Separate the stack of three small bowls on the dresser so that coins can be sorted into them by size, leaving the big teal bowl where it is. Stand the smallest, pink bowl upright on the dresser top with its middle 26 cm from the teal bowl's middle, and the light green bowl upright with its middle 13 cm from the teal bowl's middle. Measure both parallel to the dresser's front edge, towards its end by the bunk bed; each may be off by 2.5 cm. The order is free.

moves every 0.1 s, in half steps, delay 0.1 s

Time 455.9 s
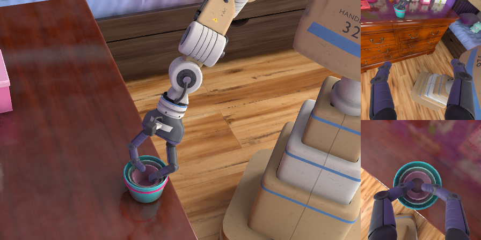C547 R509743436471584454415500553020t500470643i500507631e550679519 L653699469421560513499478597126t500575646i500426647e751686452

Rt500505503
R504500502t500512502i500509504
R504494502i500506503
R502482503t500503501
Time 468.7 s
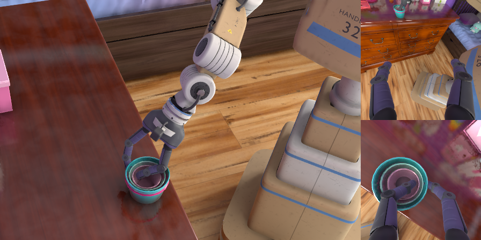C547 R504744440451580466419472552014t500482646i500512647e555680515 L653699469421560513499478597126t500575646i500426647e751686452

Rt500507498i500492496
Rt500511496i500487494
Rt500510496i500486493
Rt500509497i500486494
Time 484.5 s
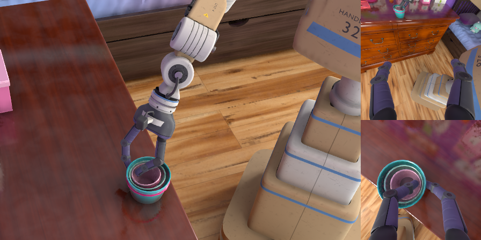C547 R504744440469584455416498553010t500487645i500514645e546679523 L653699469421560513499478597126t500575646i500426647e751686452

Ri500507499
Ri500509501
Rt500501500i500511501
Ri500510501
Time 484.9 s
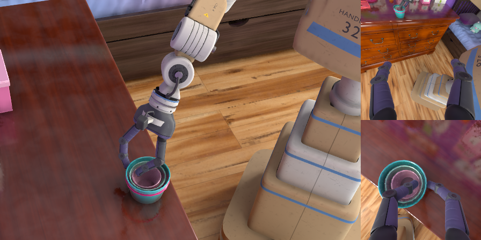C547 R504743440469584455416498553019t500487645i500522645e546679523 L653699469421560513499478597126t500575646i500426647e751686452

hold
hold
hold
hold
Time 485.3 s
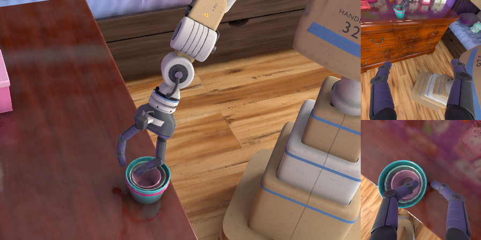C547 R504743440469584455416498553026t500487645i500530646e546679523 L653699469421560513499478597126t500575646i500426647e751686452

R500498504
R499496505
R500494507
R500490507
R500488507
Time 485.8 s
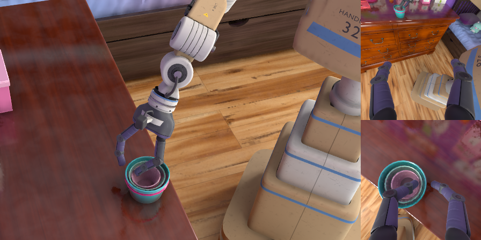C547 R504743440469584455416498553026t500487645i500530646e546678523 L653699469421560513499478597126t500575646i500426647e751686452

R500488507
hold
hold
hold
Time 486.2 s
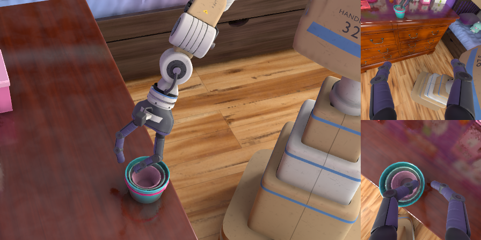C547 R503741441469584455416498554026t500487645i500530646e546678523 L653699469421560513499478597126t500575646i500426647e751686452

R507502500493500488500
R512506497487500478500
R512514497488500484500
R510522501
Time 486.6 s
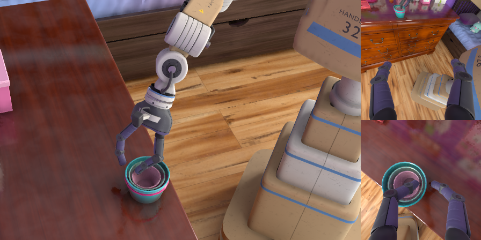C547 R505743439477584450416509554026t500488645i500530646e543680525 L653699469421560513499478597126t500575646i500426647e751686452

R505520504i500500501
R499514505
R495506508
R493500511
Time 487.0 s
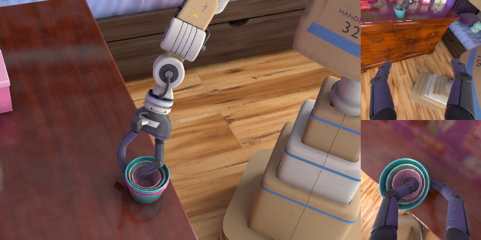C547 R505748439478583449416510553026t500488645i500530646e542682526 L653699469421560513499478597126t500575646i500426647e751686452

R493496511
R494496510
hold
R500498504
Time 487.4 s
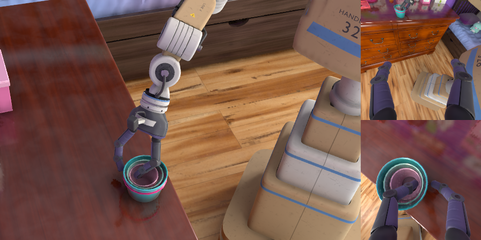C547 R503747441478583449416510553027t500487645i500530646e541682527 L653699469421560513499478597126t500575646i500426647e751686452

hold
hold
R503494505
R501490506
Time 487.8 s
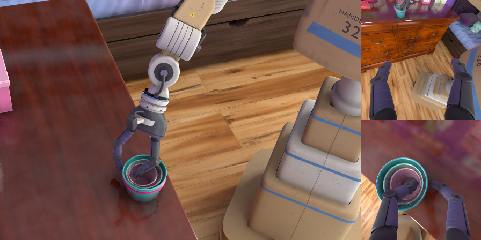C547 R503747441478583449416510553027t500487645i500530646e541682527 L653699469421560513499478597126t500575646i500426647e751686452

R499486505
R499486505
R501488506
R501490506
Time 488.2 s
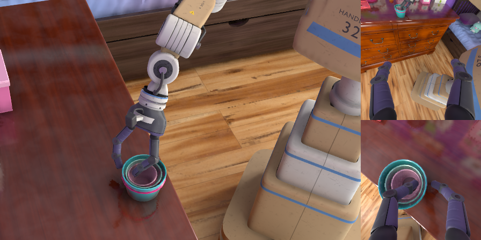C547 R502745441478583449416510553027t500487645i500530646e541681527 L653699469421560513499478597126t500575646i500426647e751686452

R500492504
hold
hold
R503496505505500513500t500498501i500494500
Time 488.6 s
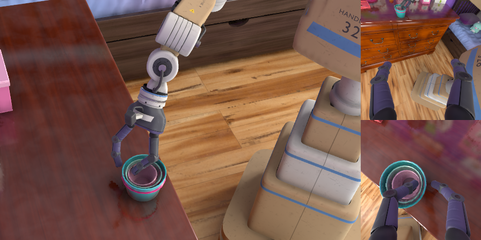C547 R502745441478583449416510553027t500487645i500530646e542681527 L653699469421560513499478597126t500575646i500426647e751686452

R504496507509500527500t500499500i500498500
R508496505514500531500t500503499i500494499
R507498503517500529500t500509497i500490497
R505498501515500526500t500511496i500486496
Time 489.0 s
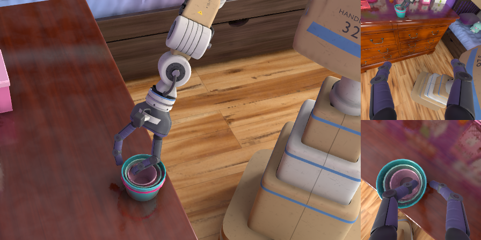C547 R502744442463582456416491553022t500487645i500525646e545679524 L653699469421560513499478597126t500575646i500426647e751686452

R504496502512500521500i500490497
R502496503510502517500t500487503i500500503
R504496502509502515500t500484503
R507498503514500520500t500484503i500501503
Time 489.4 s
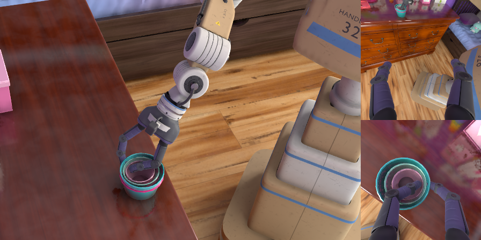C547 R502744441451579463419473552015t500487645i500518646e550679519 L653699469421560513499478597126t500575646i500426647e751686452

R507500503516500523500t500493501i500500501
R505500501510500517500
Rt500501500i500499499
hold
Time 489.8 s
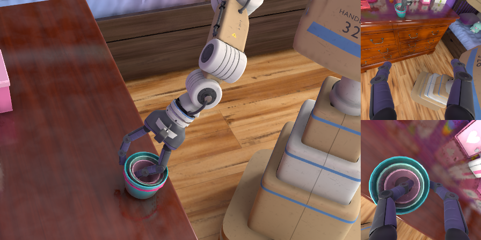C547 R502744441441575469423459549026t500476647i500519647e555680515 L653699469421560513499478597126t500575646i500426647e751686452

Rt500502500
Rt500502500
Rt500502499
R503500505t500502499
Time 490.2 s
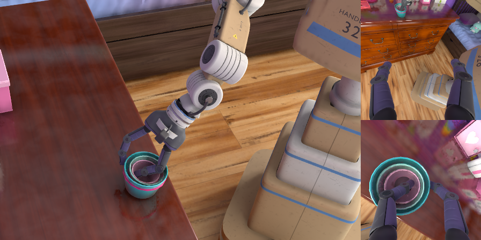C547 R502744441441575469423459549023t500479647i500518646e555680515 L653699469421560513499478597126t500575646i500426647e751686452

Ri500495500
hold
R500502504
Ri500495500
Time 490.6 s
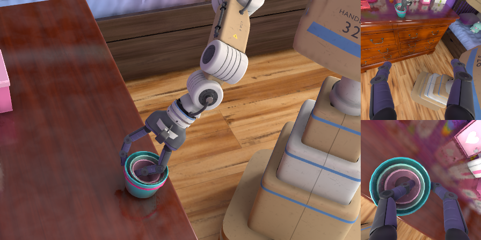C547 R502744441441575469423459549018t500480646i500514647e555680515 L653699469421560513499478597126t500575646i500426647e751686452

Ri500495500
Ri500498500
Rt500504499i500496498
Rt500507498i500491496
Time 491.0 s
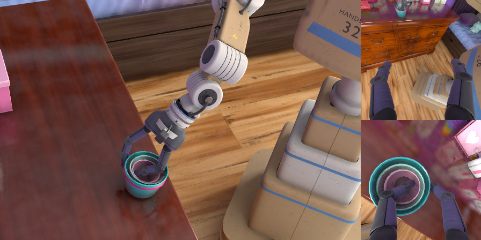C547 R502744441441575469423459549016t500480646i500512647e555680515 L653699469421560513499478597126t500575646i500426647e751686452

R501500506499500498500t500509497i500488494
R500500507493500488500
R499498505485500479500t500508497i500488495
R497494507482500474500t500507498
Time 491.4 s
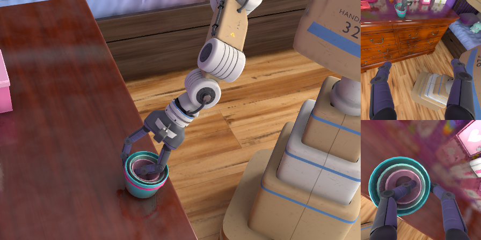C547 R502745442446577467421466551010t500483645i500510645e551679518 L653699469421560513499477597126t500575646i500426647e751686452

R497492507481500472500
R497492507481500472500
R499494505481500472500t500507498
R499496505481498472500
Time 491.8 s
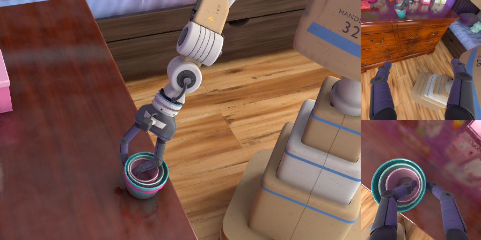C547 R502744442463582456416491554007t500484645i500507645e543679526 L653699469421560513499478597126t500575646i500426647e751686452

R499496505480498470500t500507497
R499496505480500470500t500507497i500491497
R497496507480500470500
R500496507481500472500
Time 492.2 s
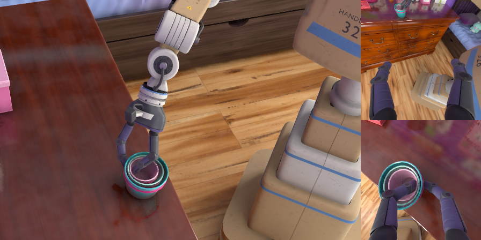C547 R501744442482581444417518553006t500484645i500507645e537682532 L653699469421560513499478597126t500575646i500426647e751686452

R500496507481500472500t500507497
R500496504481500472500
R499496505481500472500
R500496504481500472500
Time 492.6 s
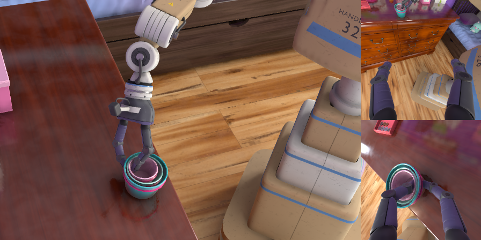C547 R501744442498574433424542549007t500484645i500508646e534686536 L653699469421560513499478597126t500575646i500426647e751686452

R501496506481500472500
R503496505487500482500
hold
hold
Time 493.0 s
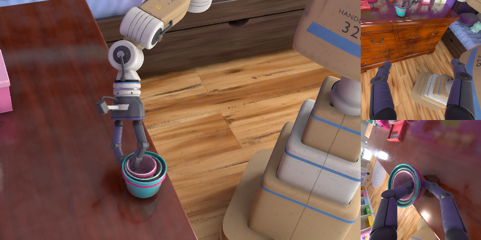C547 R501744442510566426432559544007t500484645i500508646e534689537 L652699469421561513499478597126t500575646i500426647e751686452

R505494504
hold
hold
hold
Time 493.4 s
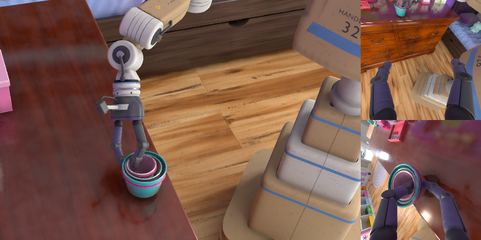C547 R501744442510566426432559544007t500484645i500508646e534689537 L652699469421561513499478597126t500575646i500426647e751686452

Rt500508497
hold
hold
hold
hold
hold
hold
hold
hold
hold
hold
hold
hold
hold
hold
hold
hold
hold
hold
hold
hold
hold
Ri500491496
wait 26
R505500504502500503500
R507504503505500509500
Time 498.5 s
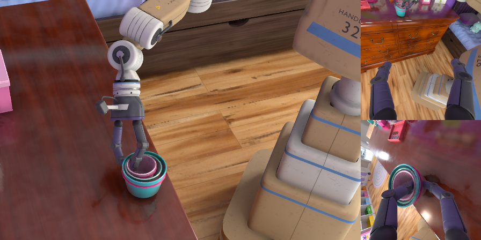C547 R501744442509567426431558544007t500484645i500508646e534689537 L652699469421561513499478597126t500575646i500426647e751686452

R507504503506500510500
R505500504505500509500
R504498502503500505500
hold
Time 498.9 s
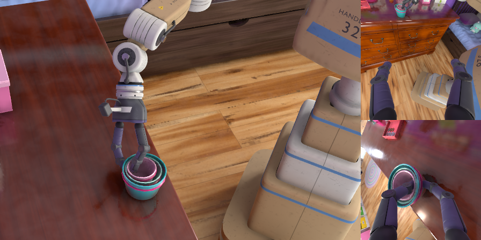C547 R501746442505570429428551546007t500484645i500508646e534689536 L653699469421560513499478597126t500575646i500426647e751686452

R505496504
hold
Ri500491497
hold
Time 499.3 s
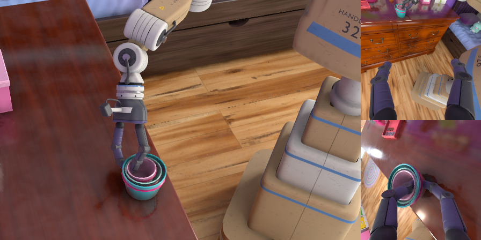C547 R501746442505570429428551546007t500484645i500508646e534689537 L653699469421561513499478597126t500575646i500426647e751686452

hold
Ri500491496
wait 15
R503496505t500506498i500494498
R501498506t500502499i500498499
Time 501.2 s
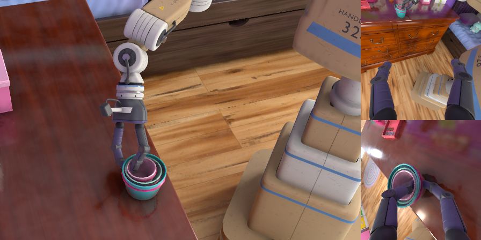C547 R501746442505570429428551546007t500484645i500508646e534689537 L653699469421560513499478597126t500575646i500426647e751686452

R500498507t500499500i500501500
Rt500497500i500503500
R500498504t500495500i500507500
R500498504t500494500i500511500
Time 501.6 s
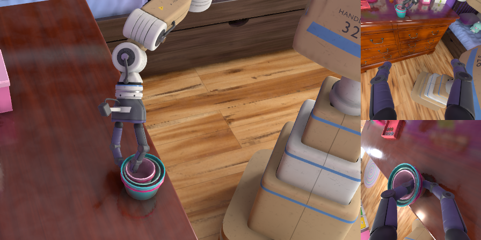C547 R500746443505570429428551546013t500481646i500510646e534689536 L653699469421560513499478597126t500575646i500426647e751686452

R501498506t500494500i500509501
Rt500497500i500505501
Rt500503500
hold
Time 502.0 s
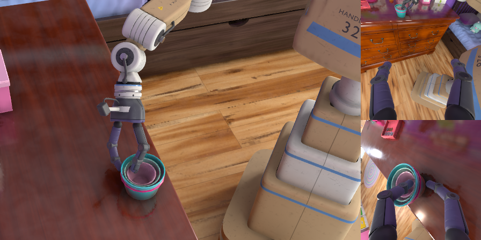C547 R499746443505570429428551546028t500475646i500520647e534689537 L653699469421560513499478597126t500575646i500426647e751686452

hold
hold
R508496502508500514500i500498500
R510496501515500526500t500504499i500493498
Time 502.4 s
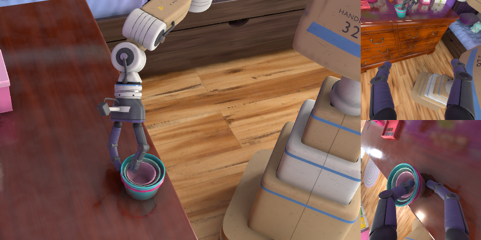C547 R499746443504571430427550547025t500479646i500520647e534688537 L653699469421560513499478597126t500575646i500426647e751686452

R510494501514500524500t500508498i500488496
R508496502513500518500t500501500i500501500
R505496501512500516500t500499501
R505496501510500517500
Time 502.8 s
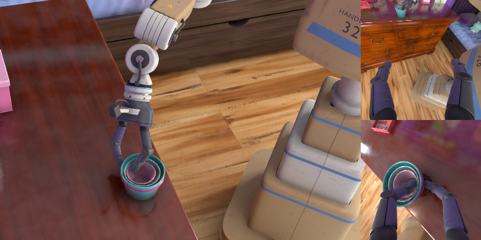C547 R500746443492578437420532551015t500482645i500514645e535684535 L653699469421560513499478597126t500575646i500426647e751686452

R507496500513500522500t500499501
R507496500519500528500
R509494499520500530500
R509494499520502530500t500500499
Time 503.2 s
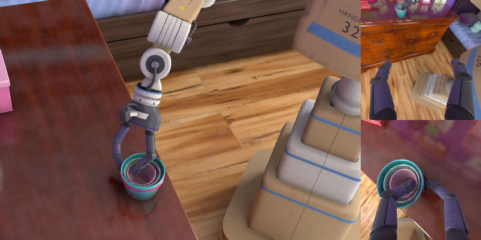C547 R501746443477581447416511553022t500480647i500518646e539681530 L653699469421561513499478597126t500575646i500426647e751686452

R507494500519502533500
R505496501519500533500
R505498501519500528500
R505496501518500526500
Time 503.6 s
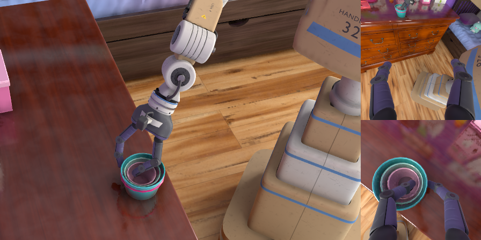C547 R501746442458581458417483552022t500481646i500519646e546679523 L653699469421560513499478597126t500575646i500426647e751686452

R505496501510500517500
hold
R503500505
hold
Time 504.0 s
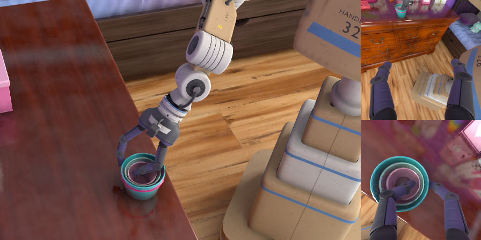C547 R501745442450578463419472551021t500481646i500519646e548679520 L653699469421560513499478597126t500575646i500426647e751686452

Rt500501501
Rt500504500i500495500
R500500504t500505500
Rt500505500
